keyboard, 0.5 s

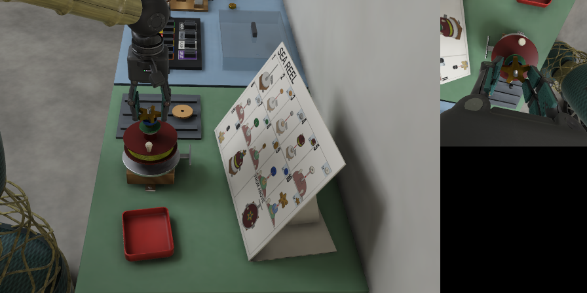R -115 702 901, 0 100 0, -100 0 -5, 49. Camera 881, 4 67 74, 100 -6 0

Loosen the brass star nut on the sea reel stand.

> a5 s1 q38 x10
